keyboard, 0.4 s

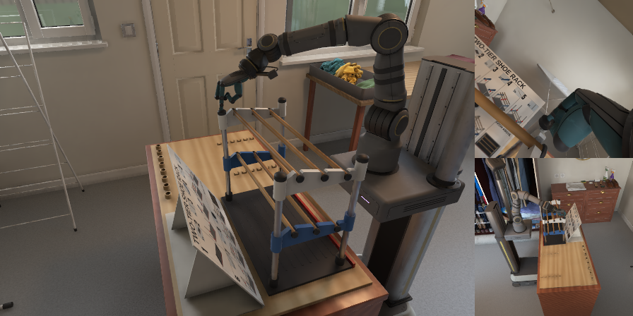R -43 333 853, -23 96 -16, -91 -27 -31, 0, tips 18 37 67, 13 50 107, 5 36 63. Base. Camera 704, -1 51 86, 100 2 0

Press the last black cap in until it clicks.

> r4 w1 index 1 -4 -1
